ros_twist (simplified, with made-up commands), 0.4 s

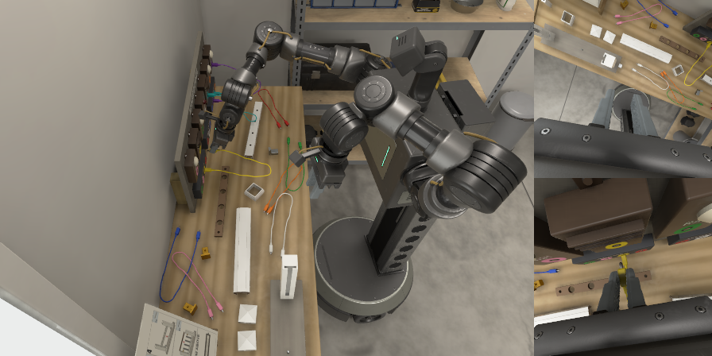R 655 -215 986, 41 -7 -91, -17 -99 0, 12. L 414 250 1334, 20 0 -98, 0 -100 0, 26. Base. Camera 605 750 2101, -9 -58 -81, -99 16 0

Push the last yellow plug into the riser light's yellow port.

right_twist: {linear: {x: 0.055, y: -0.009, z: 0.001}, angular: {x: 0.00, y: 0.00, z: 0.00}}
right_gripper: {position: 0.000}
left_twist: {linear: {x: 0.000, y: 0.000, z: 0.000}, angular: {x: 0.00, y: 0.00, z: 0.00}}
left_gripper: {position: 0.026}
cmd_vel: {linear: {x: 0.000, y: 0.000}, angular: {z: 0.000}}
